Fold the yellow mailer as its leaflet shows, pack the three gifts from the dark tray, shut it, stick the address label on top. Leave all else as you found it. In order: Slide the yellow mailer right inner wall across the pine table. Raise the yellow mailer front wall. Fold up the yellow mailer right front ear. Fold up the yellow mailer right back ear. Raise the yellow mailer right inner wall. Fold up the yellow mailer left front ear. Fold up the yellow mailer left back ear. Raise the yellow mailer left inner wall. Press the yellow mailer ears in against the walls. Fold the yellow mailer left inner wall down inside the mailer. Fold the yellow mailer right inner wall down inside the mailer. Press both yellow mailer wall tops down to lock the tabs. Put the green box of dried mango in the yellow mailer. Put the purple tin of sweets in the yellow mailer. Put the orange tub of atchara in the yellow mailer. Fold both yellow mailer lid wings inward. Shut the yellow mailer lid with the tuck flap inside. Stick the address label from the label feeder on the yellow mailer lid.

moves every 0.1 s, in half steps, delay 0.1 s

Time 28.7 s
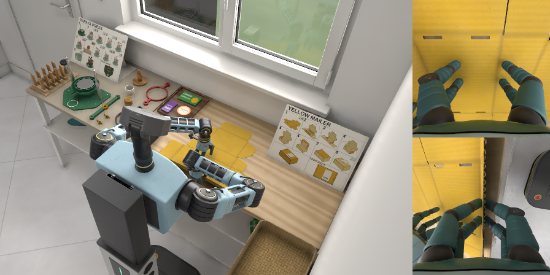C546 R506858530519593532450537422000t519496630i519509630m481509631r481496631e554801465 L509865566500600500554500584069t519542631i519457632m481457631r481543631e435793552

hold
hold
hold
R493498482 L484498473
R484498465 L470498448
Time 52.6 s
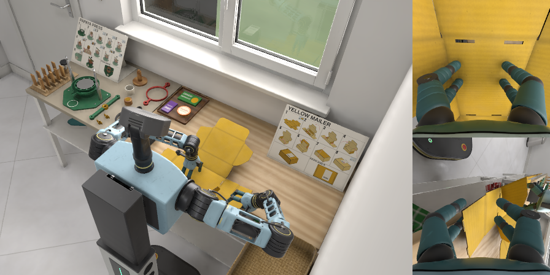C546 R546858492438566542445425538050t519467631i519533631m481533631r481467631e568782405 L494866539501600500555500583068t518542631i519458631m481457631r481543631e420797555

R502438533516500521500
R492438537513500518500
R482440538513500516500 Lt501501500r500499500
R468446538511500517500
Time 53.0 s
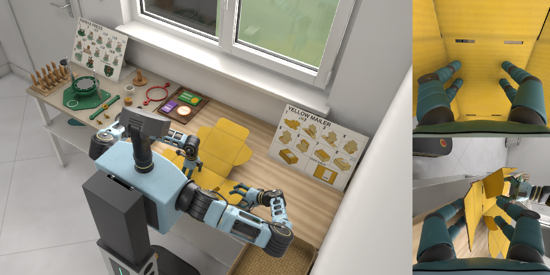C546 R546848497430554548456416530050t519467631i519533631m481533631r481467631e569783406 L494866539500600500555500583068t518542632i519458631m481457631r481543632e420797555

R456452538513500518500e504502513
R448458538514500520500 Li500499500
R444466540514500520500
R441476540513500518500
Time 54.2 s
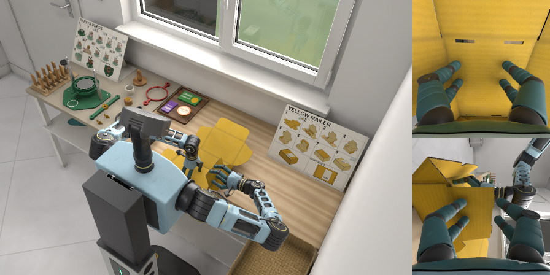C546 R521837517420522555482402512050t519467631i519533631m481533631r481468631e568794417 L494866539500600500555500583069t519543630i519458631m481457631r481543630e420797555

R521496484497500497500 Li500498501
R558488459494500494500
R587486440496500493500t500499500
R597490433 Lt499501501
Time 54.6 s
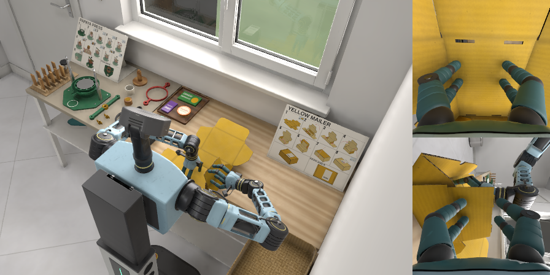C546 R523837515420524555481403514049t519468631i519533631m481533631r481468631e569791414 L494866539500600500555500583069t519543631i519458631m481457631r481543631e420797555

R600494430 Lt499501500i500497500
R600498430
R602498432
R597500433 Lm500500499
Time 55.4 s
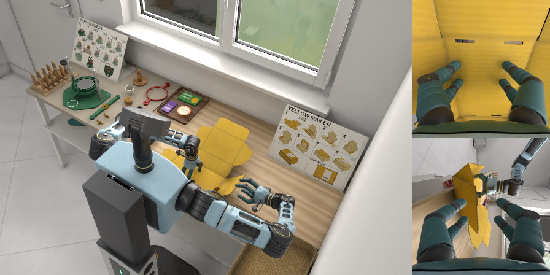C546 R551836496420525555479403514050t519467631i519533631m481533631r481467631e568784405 L494866539500600500555500584069t518543631i519458631m481457630r481543631e420797555

hold
hold
R482462513500498497500t500490500i500510500m500511500r500490500 L492470500500504497500t500490500i500505500m500506500r500495500
R466428523500494492500 L487430501500508494500t500495500
R459420530503484483500m500509500 L477412506503518486500t500495500r500495500
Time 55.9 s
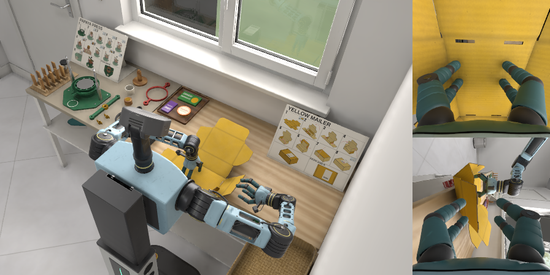C546 R550834497420525554479403514058t519462631i519537631m481536631r481464631e568782404 L494865539500600500556500583065t518539631i519458631m481459631r481541631e419796556

R459444527504476473500 L465422510504528482500t500496500i500505500m500505500r500495500
R466470526506470469500 L455448511506536477500i500505500m500505500r500495500
R472486526506468466500 L455464514506540475500t500499500i500502500m500502500r500498500
R473492524506468466500 L453472513504540473500t500491498i500515498m500515498r500485498
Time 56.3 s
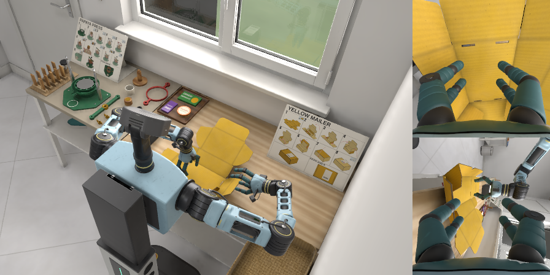C546 R545825501418535546466407509070t519457631i519543631m481542631r481458631e569781406 L489853541510600502565492575055t518535631i519463631m481464631r481536631e410792559

R475494523507468465500 L453474513504540473500t500499500i500503500m500502500r500498500
R475494523507468465500 L451474513504540473500t500492499i500511499m500511499r500489499
R475494523507468465500 L452474514506540475500t500503501i500496501m500495501r500504501
R473494524507468465500 L453476513506540475500
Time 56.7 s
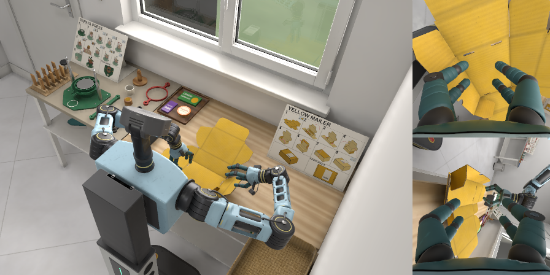C546 R540824505420551531445416496070t519457631i519543631m481543631r481457631e571783415 L481848543527596500580477555041t518529631i519472630m481472630r481528631e389787558

R472496523507468465500 L456478513506540475500
R473496521507468465500 L456484510504540473500m500497500
R473494521507468465500e507494555 L456490507504540473500r500502500
R473494521507468465500 L459498504504540473500
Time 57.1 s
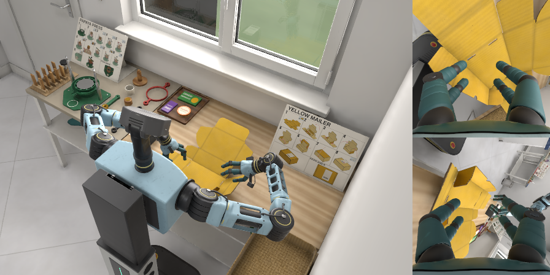C546 R536824509427566518432429481070t519457631i519543631m481543631r481457631e572784423 L474845545541591495586463535049t518533631i519468631m481467631r481532631e375783553

R472496523507468465500 L462504502504540473500
R472498523507468465500 L465508502504540473500
R470504521507468465500 L465510502504540473500
R469512523507468465500 L463512500506540475500
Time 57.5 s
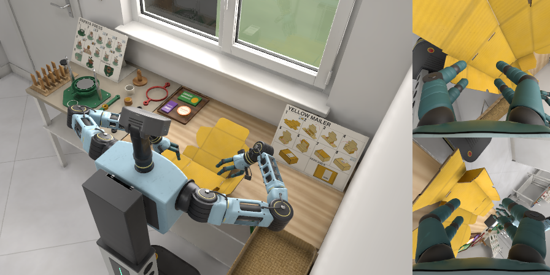C546 R532824512439579509424445465070t519457631i519543631m481543631r481457631e573783432 L469845546552584486585449514049t518533631i519467631m481467631r481533631e365780547

R466522523507468465500 L465512499507540473500
R463532523507468465500 L465512499507540473500
R460540523507468465500 L466512500506540472500
R460544523507468465500 L466512500504540473500
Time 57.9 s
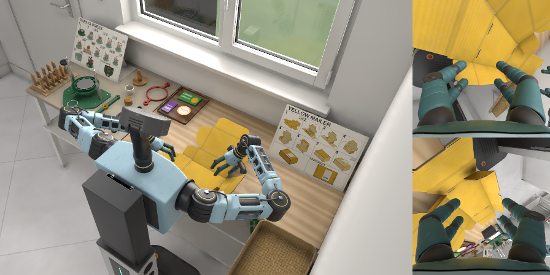C546 R528827516453588502423460451070t519457631i519543631m481543631r481457631e572783440 L464847546559577477579438496049t518533631i519467631m481467631r481533631e360778544

R460546523507468465500 L466514500504540473500
R460546523507468465500 L467514499507540473500
R459548524507468465500 L470520496507540473500
R460550523507468465500 L482544490506534477500
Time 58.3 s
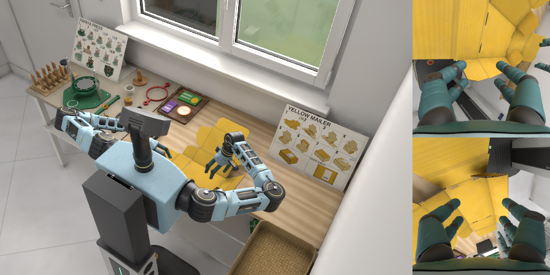C546 R521836520474597498428479434070t519457631i519543631m481543631r481457631e568785454 L457849546564568464563427475049t518533631i519467631m481467631r481533631e358777541

R460554523507468465500 L496566487504526482500
R463572520507470467500 L504560487503516489500
R469592517507474473500
R479614510506482480500
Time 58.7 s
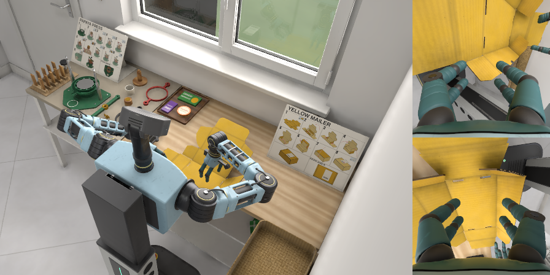C546 R515847525494600498439495421070t519457631i519543631m481543631r481457631e562788464 L456858544565562456551421465049t518533631i519467631m481467631r481533631e361783543

R489620503
R496594499
R500560497 L504498496
R501532496 L525498483
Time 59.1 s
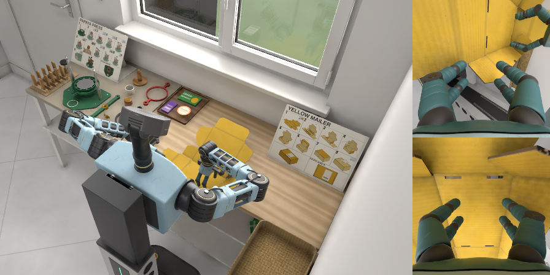C546 R513864526500600499444500417070t519457631i519543631m481543631r481457631e557794466 L456859544565562456551421465049t518533631i519467631m481467631r481533631e361783543

R503520497 L547498470e524510518
R500512497 L555492473e530514521
L547488490500500500500
R500512497 L535482510
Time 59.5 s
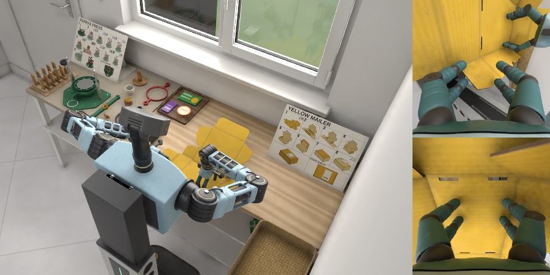C546 R513866526500600500443500418070t519457631i519543631m481543631r481457631e557795466 L463858540565562455551421465049t518533631i519467631m481467631r481533631e365785546

L530480521
Rr500499500 L530476524
L533476521
L535478515
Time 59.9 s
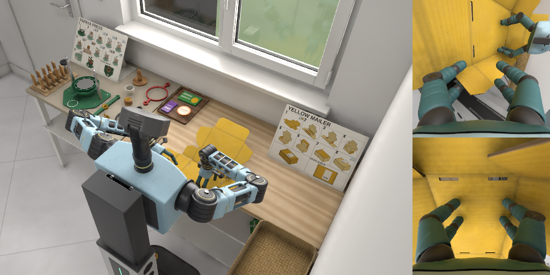C546 R513866526500600500443500418070t519457631i519543631m481543631r481457631e557795466 L468855543565562455551421465049t518533631i519467631m481465631r481533631e368786548

L538480513
L540482506m500503500
Rm500501501r500499501 L541484501
L544486496m500504500
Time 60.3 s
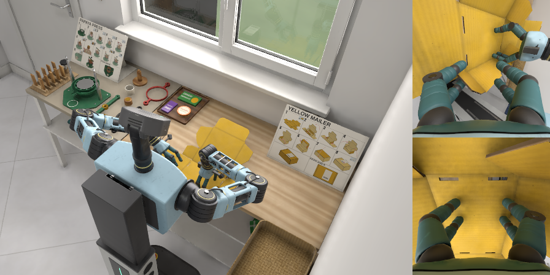C546 R513866526500600500443500418070t519457631i519543631m481543631r481458631e557795466 L474852545565562455551421465049t518533631i519467631m481464631r481533631e372787550

Ri500499501r500498501 L542488491m500505500
L542492486
L540494480m500505500
Ri500499500 L537498474
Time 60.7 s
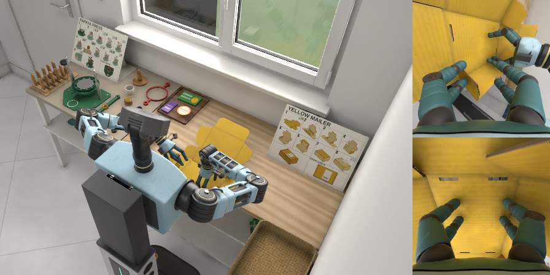C546 R513866526500600500443500418070t519457631i519543631m481543631r481458631e557795466 L481850544565562455551421465049t518533631i519467631m481466631r481533631e377788553

L535500470
L530504467
L527506467m500503499
Rr500497500 L517506474
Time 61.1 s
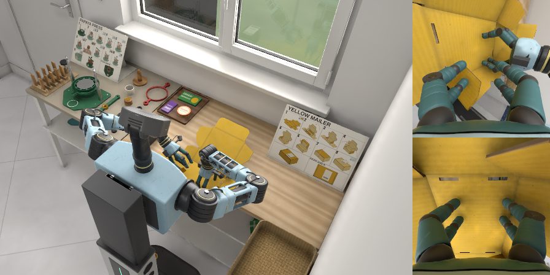C546 R513866526500600500443500418070t519457631i519543631m481543631r481458631e557795466 L487850539565562455551421465049t518533631i519467631m481468631r481533631e381790554

hold
Rm500501500 Lm500501500
Lm500499500
Ri500499500
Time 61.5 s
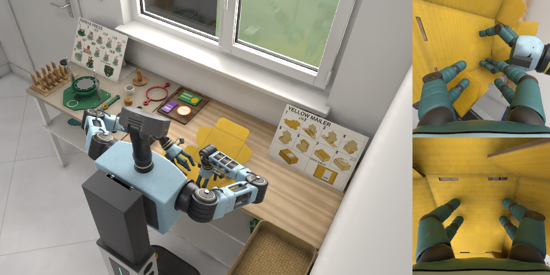C546 R513866526500600500443500418070t519457631i519543631m481543631r481457631e557795466 L488851537565562455551421465049t518533631i519467631m481469631r481533631e381790554

hold
Rr500497500 Lm500498500
hold
Lm500498501
Rt500501500 Lm500498501
L503500500m500498501
Rr500496500 Lm500498500
hold
L503500500
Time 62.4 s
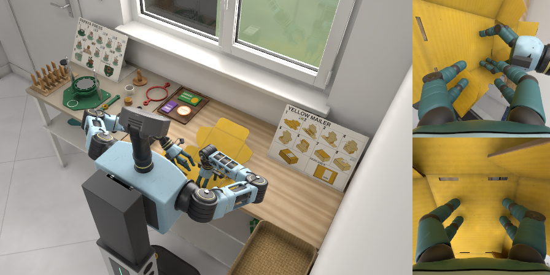C546 R513866526500600500443500418070t519457631i519543631m481543631r481457631e557795466 L488851537565562455551421465049t518533631i519467631m481467631r481533631e382790554

Ri500498501
Rm500502501
hold
L483498511
L452492531
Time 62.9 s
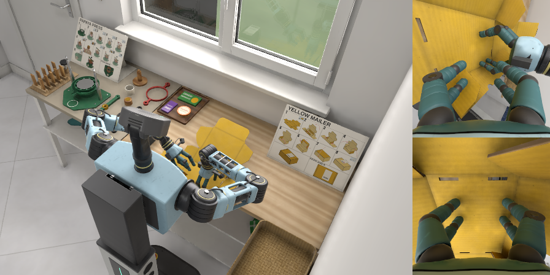C546 R513866526500600500443500418070t519457631i519543631m481543631r481457631e557795466 L489851537565562455551421465049t518533631i519467631m481466631r481533631e381790554

L429486557499498501500
L421482577494496503500
Rm500502500 L437482592492492506500m500501500e472476492
Ri500498500 L459486606486488509500e497484503
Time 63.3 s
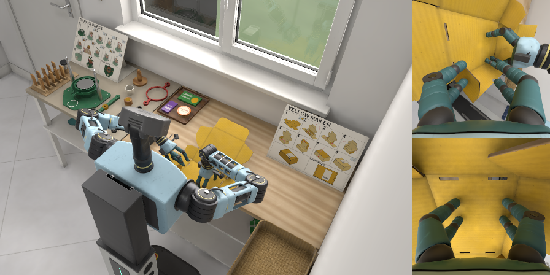C546 R513866526500600500443500418070t519457631i519543631m481543631r481457631e557795466 L478849547565562456552421467049t518533631i519467631m481466631r481533631e373787551

L482490615482484513500
Rt500501501 L502498617479480516500
L519512614479478516500
L536532603479478516500
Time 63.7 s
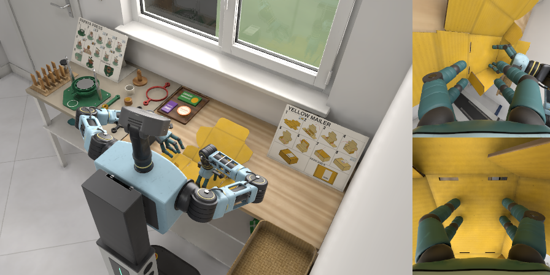C546 R513866526500600500443500418070t519457631i519543631m481543631r481456631e557794466 L474848565565561455560422480049t518533631i519467631m481467631r481533631e379787554

Rr500500501 L551552590479478516500
Rr500502500 L562566576480480514500
Rr500503500 L567562546486484511500
L569542507
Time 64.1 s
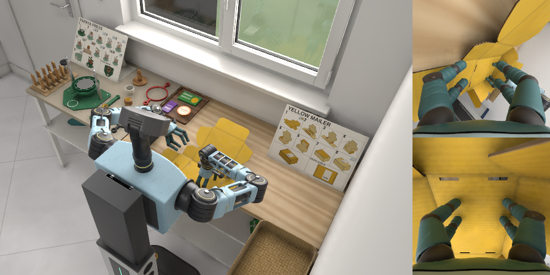C546 R513866526501600500443500418070t519458632i519544631m481543631r481455631e557794466 L482856581565561454567426497049t518533631i519467631m481467631r481533631e398794557

L561516479499494504500
Ri500497500 L542494469
Rt500499500 L521478470
L504468476501498501500
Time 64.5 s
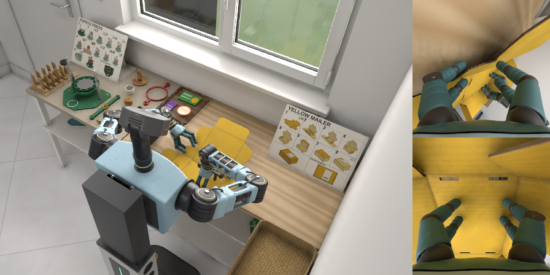C546 R513866526501600500443500418070t519458632i519544631m481543631r481457631e557794466 L491859579565561455569427501049t518533631i519467631m481467631r481533631e402795557

Ri500497500 L499464476
Rt500499499 L499462476
L504464473
L507466473
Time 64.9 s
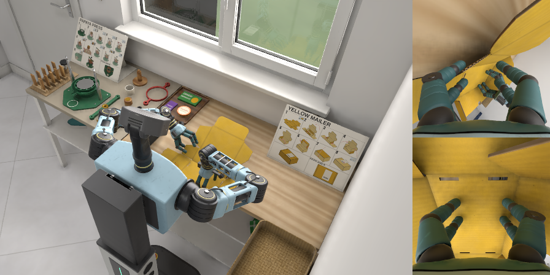C546 R513866526500600500443500418069t519457631i519543631m481543631r481456631e557794466 L491853575565562456569428501051t518533631i519465631m481467631r481533631e396792558

Rr500501500 L513468470i500502500e492482506
L517470469i500503500e493482504
Rt500500501 L523474469i500504499
L525480469
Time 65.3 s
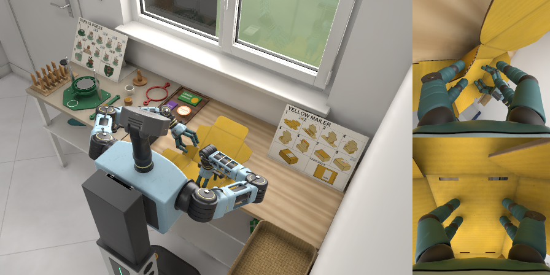C546 R513866526500600500443500418070t519456630i519543631m481543631r481456631e557795466 L493848570565562456569428501052t518533631i519464631m481467631r481533631e395789558

L530484470i500505499
L532490470
Rt500501500 L534494472i500506500
Ri500497501 L538500473
